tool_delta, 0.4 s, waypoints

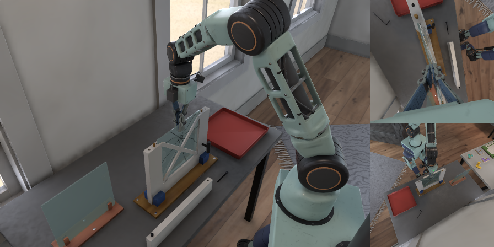R -6 650 834, 0 100 0, 77 0 -63, 3. Base. Camera 934, 1 61 79, 100 -2 0

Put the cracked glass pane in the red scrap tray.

R500501348500500500497 B500500500
